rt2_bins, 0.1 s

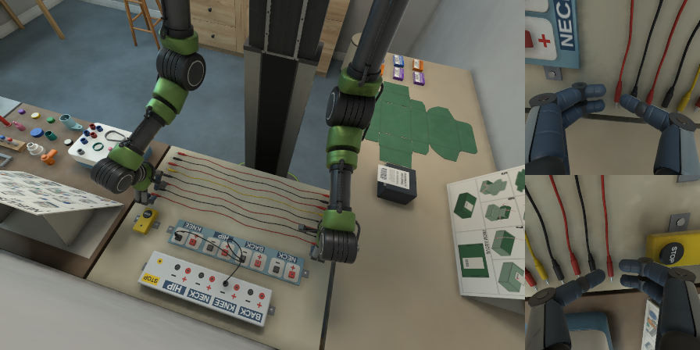R 384 -305 29, 2 1 -100, 100 -1 2, 17, tips 0 -18 129, 12 16 131, -12 17 131. L 392 279 27, 2 -1 -100, -100 0 -2, 17, tips 0 17 129, 12 -17 131, -12 -16 131. Base. Camera 664 124 810, -52 -10 -85, -28 96 6

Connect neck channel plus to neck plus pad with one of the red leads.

0 128 128 128 128 128 128 221 128 128 128 128 128 128 128 128 128 128 128 128 128 129 128 221 128 128 128 128 128 128 128 128 128 128 128 128
